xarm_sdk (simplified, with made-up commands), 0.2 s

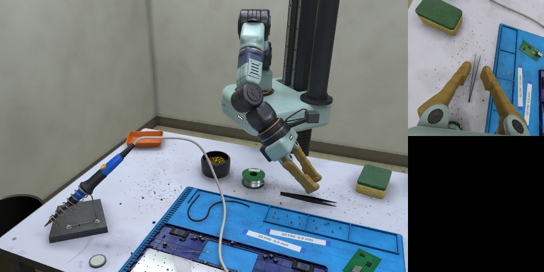R 145 402 49, -47 48 -74, 71 70 0, 22. Camera 607 935 486, -34 -83 -44, -92 38 -1
arm.set_servo_cartesian([144.9, 402.3, 49.4, 179.8, -41.9, 134.7])
arm.set_gripper_position(183)

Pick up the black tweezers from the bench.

arm.set_servo_cartesian([145.9, 402.5, 48.6, 179.8, -41.9, 134.7])
